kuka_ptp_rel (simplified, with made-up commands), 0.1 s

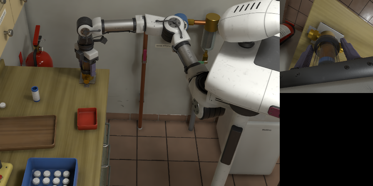R joints 49 110 -93 83 -70 89 146, 811 -70 55, 1 -1 -100, -92 39 -1, 70. Torso joints 529. Base. Camera 95 1059 1142, 28 -68 -68, -91 -41 4

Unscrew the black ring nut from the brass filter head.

PTP_REL {A1 -0.11, A2 0.10, A3 -0.31, A4 -0.25, A5 0.22, A6 -0.11, A7 2.09}
